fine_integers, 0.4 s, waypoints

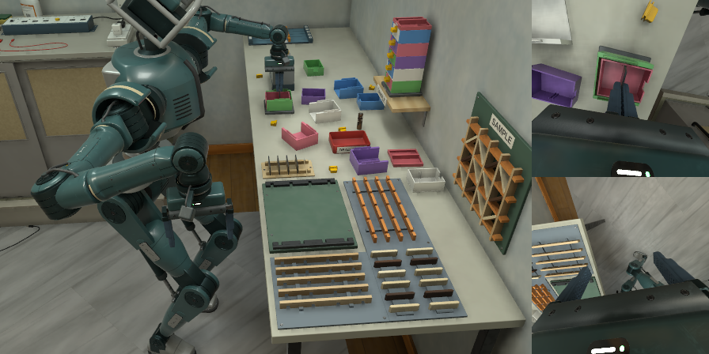R 343 -488 246, 0 0 -100, -90 -43 -1, 110. L 258 544 90, 3 -8 -100, -96 -29 0, 2. Base. Camera 684 -1199 960, -22 78 -59, 97 26 -1
34332,-48835,24615,-26497,16772,-31,11000,25829,54363,8968,24861,-18356,1065,159,0,0,0

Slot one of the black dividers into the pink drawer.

34324,-48837,24650,-26538,16756,-50,11000,25632,54670,8327,24890,-18449,785,27,6,-10,0
